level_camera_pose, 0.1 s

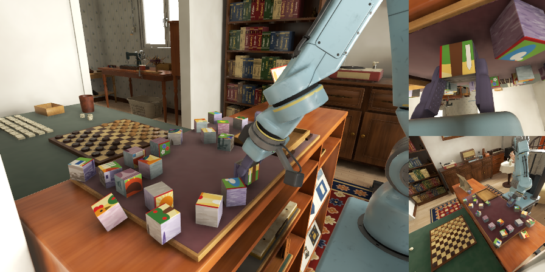R 85 249 476, -33 88 34, -71 1 -70, 39. Base. Camera 309, 0 34 94, 100 0 0
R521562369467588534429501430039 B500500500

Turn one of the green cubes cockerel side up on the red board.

R521555369467588534429500430029
